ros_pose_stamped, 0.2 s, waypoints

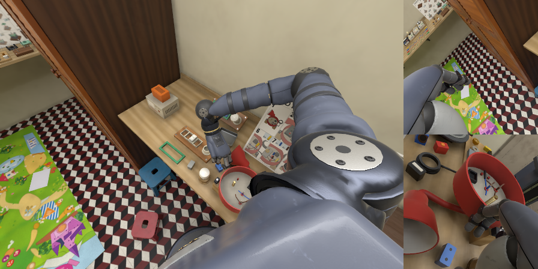R 321 -296 97, -1 0 -100, -99 12 1, 51, tips 15 14 124, 24 79 125, 6 80 125, -10 40 66, -21 39 59. L 472 186 515, 0 0 -100, -100 0 0, 96, tips 15 12 123, 21 -106 124, 4 -106 125, -13 -107 122, -28 -104 102. Base. Head -36 54. Camera 109 -43 695, 48 -35 -81, -59 -81 0
right_pose: {position: {x: 0.3211, y: -0.2956, z: 0.0966}, orientation: {x: 0.663, y: -0.748, z: -0.003, w: 0.001}}
right_gripper: {position: 0.0506}
right_thumb: {thumb_x: 0.0146, thumb_y: 0.0139, thumb_z: 0.1241}
right_index: {index_x: 0.0241, index_y: 0.0794, index_z: 0.1249}
right_middle: {middle_x: 0.0058, middle_y: 0.0796, middle_z: 0.1247}
right_ring: {ring_x: -0.0098, ring_y: 0.0401, ring_z: 0.0659}
right_little: {little_x: -0.0213, little_y: 0.0389, little_z: 0.0595}
left_pose: {position: {x: 0.4724, y: 0.1858, z: 0.5154}, orientation: {x: 0.707, y: -0.707, z: 0.000, w: 0.001}}
left_gripper: {position: 0.0960}
left_thumb: {thumb_x: 0.0151, thumb_y: 0.0120, thumb_z: 0.1231}
left_index: {index_x: 0.0211, index_y: -0.1057, index_z: 0.1242}
left_middle: {middle_x: 0.0040, middle_y: -0.1062, middle_z: 0.1253}
left_ring: {ring_x: -0.0125, ring_y: -0.1069, ring_z: 0.1215}
left_little: {little_x: -0.0281, little_y: -0.1044, little_z: 0.1022}
base: {forward: 0.0000, left: 0.0000, turn_left: 0.000}
head: {pan: -0.633, tilt: 0.936}

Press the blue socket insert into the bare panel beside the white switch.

right_pose: {position: {x: 0.3197, y: -0.2946, z: 0.0705}, orientation: {x: 0.667, y: -0.745, z: 0.001, w: 0.001}}
right_gripper: {position: 0.0464}
right_thumb: {thumb_x: 0.0146, thumb_y: 0.0159, thumb_z: 0.1241}
right_index: {index_x: 0.0232, index_y: 0.0780, index_z: 0.1249}
right_middle: {middle_x: 0.0058, middle_y: 0.0780, middle_z: 0.1247}
right_ring: {ring_x: -0.0099, ring_y: 0.0403, ring_z: 0.0654}
right_little: {little_x: -0.0208, little_y: 0.0387, little_z: 0.0597}
left_pose: {position: {x: 0.4725, y: 0.1856, z: 0.5154}, orientation: {x: 0.707, y: -0.707, z: 0.000, w: 0.000}}
base: {forward: -0.0001, left: 0.0000, turn_left: 0.000}
